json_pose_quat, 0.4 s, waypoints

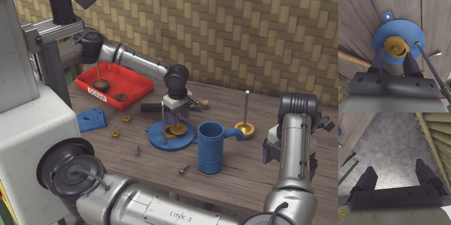R 461 -401 357, 0 0 -100, 0 -100 0, 94. L 583 171 97, 0 0 -100, -100 -1 0, 47. Base. Camera -156 -812 1083, 46 64 -62, 80 -60 -4
{"right": {"position": [0.461, -0.401, 0.357], "rotation": [0.001, 1.000, 0.000, 0.000], "gripper": 0.094}, "left": {"position": [0.583, 0.171, 0.097], "rotation": [0.000, 0.711, -0.703, -0.001], "gripper": 0.047}, "base": [0.000, 0.000, 0.000]}

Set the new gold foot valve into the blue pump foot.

{"left": {"position": [0.583, 0.171, 0.065], "rotation": [0.000, 0.712, -0.702, -0.001], "gripper": 0.034}}
